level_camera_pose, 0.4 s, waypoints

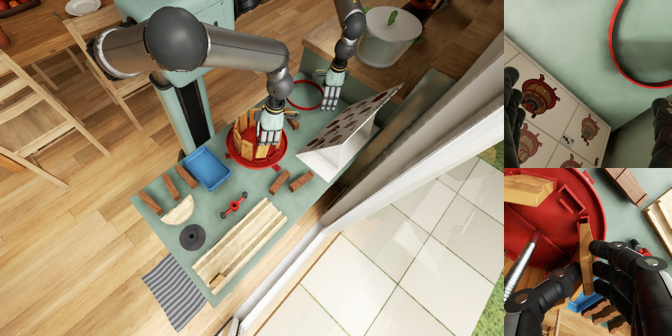R 62 701 475, -11 99 -10, 13 -8 -99, 7, tips 0 -14 145, 23 10 147, 0 11 146, -23 11 147. L 352 777 765, 1 100 0, 6 0 100, 126, tips 0 76 145, 23 -74 147, 0 -74 147, -23 -74 147. Base. Camera 912, 2 89 45, 100 -2 0
R516675369489599490513492401007t500500500i500500500m500500500r500500500 L588694441501600500506500600126t500500500i500500500m500500500r500500500 B500500500

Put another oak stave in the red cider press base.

R516677369490599491515492401000t500509497i500495498m500496498r500496499
